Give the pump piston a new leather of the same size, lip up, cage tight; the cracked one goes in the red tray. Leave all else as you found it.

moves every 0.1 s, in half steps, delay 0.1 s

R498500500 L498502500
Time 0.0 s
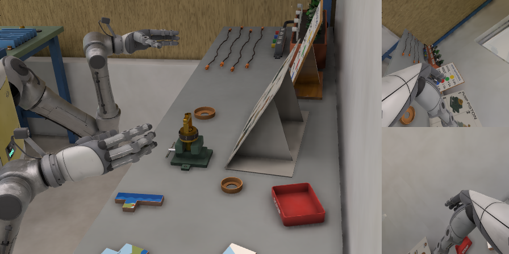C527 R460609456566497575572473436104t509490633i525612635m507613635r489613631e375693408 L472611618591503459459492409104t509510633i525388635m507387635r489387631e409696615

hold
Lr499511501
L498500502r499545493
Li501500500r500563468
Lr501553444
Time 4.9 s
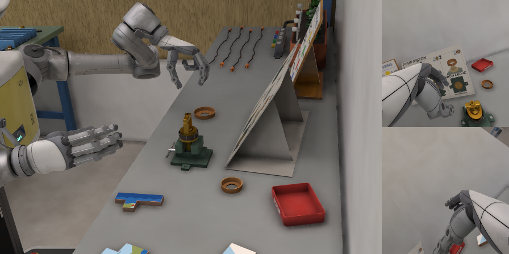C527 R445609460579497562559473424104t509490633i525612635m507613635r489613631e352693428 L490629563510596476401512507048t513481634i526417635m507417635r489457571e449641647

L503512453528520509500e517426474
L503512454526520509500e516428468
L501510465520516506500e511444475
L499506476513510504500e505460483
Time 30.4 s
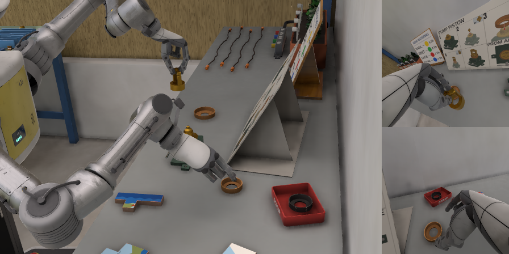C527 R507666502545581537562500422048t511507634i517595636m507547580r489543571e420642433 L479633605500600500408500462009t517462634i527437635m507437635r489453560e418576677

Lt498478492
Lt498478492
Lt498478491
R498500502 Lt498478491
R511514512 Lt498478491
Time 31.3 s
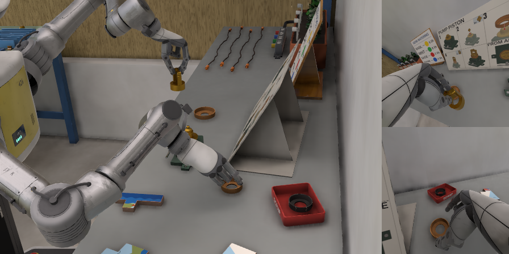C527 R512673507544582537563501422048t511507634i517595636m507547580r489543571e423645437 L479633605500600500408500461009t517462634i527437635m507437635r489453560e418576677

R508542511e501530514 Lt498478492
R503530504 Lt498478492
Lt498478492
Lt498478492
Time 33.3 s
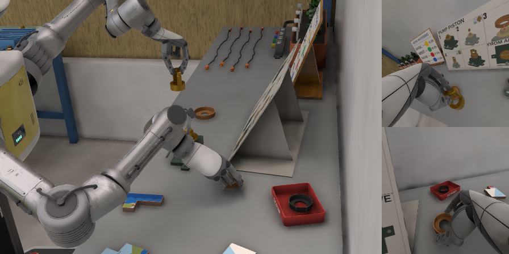C527 R513675510544581538564501423033t513516634i516583635m507547573r489544565e425648440 L479633604500600500408500462009t517462634i527437635m507437635r489453560e418576677

R469416541500486500500t501516498m500500497r500501497 Lt498478491
R468414545500486500500t501516498m500500497r500501497 Lt498478492
R464422552500486500500t501516498m500501497e520468518 Lt498478492
R457434562500484500500t501516498r500501498 Lt498478492
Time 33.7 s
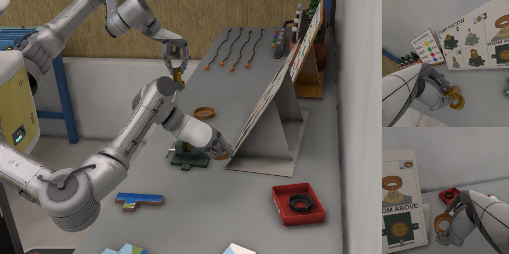C527 R507657519541581542570501429033t513516634i516583635m507547570r489545562e428639441 L479633604500600500408500462009t517462634i527437635m507437635r489453560e418576677

R449456571500484500500t501516498r500501499 Lt498478492i497510496
R444474579500484500500t501516498r500501499 Lt498478491
R443490583500486502500t501516498 Lt498478491
R443498581500486502500t501516498 Lt498478492
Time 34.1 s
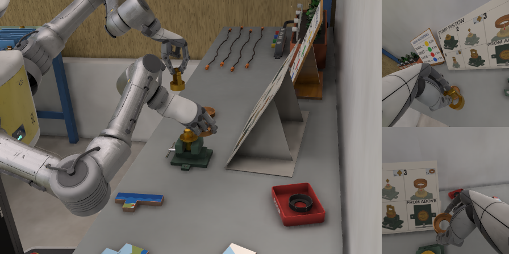C527 R496649535536581546578501437034t513516634i516583635m507548568r489546560e433634448 L479633605500600500408500462009t517462634i526437635m507437635r489453560e418575677

R449500569500488500500t501516498 Lt498478492i498511496
R460500555500490500500t501516498e518506537 Lt498478492
R474500534t501516498 Lt498478492
Rt501516498 Lt498478492
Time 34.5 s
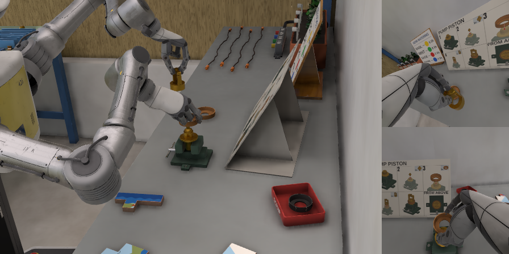C527 R487649549532581548583501444034t513516634i516583635m507548568r489546560e438634457 L479633605500600500408500462009t517462634i526437635m507437635r489453560e418576677

Rt501516498 Lt498478492
Rt501516498 Lt498478491
Rt501516498 Lt498478491
R500510500t501516498 Lt497478491
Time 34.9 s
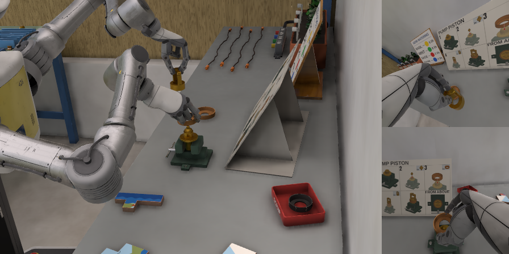C527 R487649549532581549583501444034t513516634i516583635m507548568r489546560e438634458 L479633605500600500408500462009t517462634i526437635m507437635r489453560e418576677

R500522500t501516498 Lt497478492
R500530498t501516498 Lt497478492
R498530498t501516498 Lt497478492
R498528498t501516498 Lt497478492
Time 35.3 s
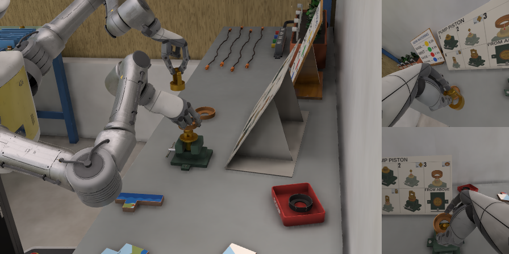C527 R487653549532581548583501444034t513516634i516583635m507548568r489546560e438636458 L479633605500600500408500462009t517462634i526437635m507437635r489453560e418576677

R498528500t501516498 Lt497478492
R498528500t501516498 Lt497478492
R498528500t501516498 Lt497478491
R498520498t501516498 Lt497478491
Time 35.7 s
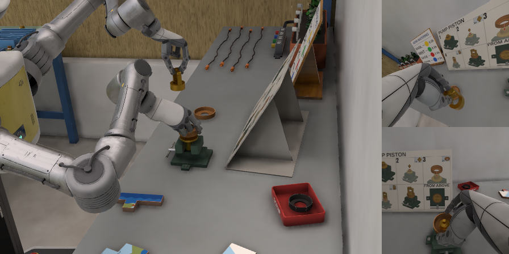C527 R487659550532581549583501444034t513516634i516583635m507548568r489546560e437640457 L479633605500600500408500462009t517462634i526437635m507437635r489453560e418576677

R498510498t501516498 Lt497478491
Rt501516498 Lt497478492
Rt501515498 Lt497478492
Rt500514498i501487498 Lt497478492
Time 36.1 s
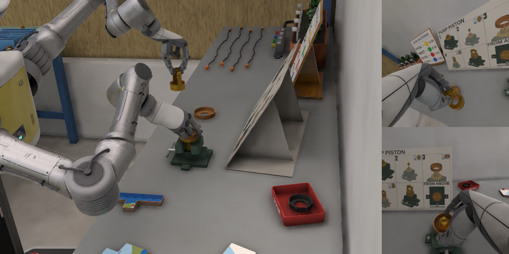C527 R487661550532581549583501444034t513516634i516583636m507548568r489546560e437641457 L479633605500600500408500462009t517462634i526437635m507437635r489453560e418576677

Rt500506499i500494499 Lt497478492
R498504500t500499500i500501500 Lt497478492
Lt497478492
Rt500499500 Lt497478491
Ri500501500 Lt497478491
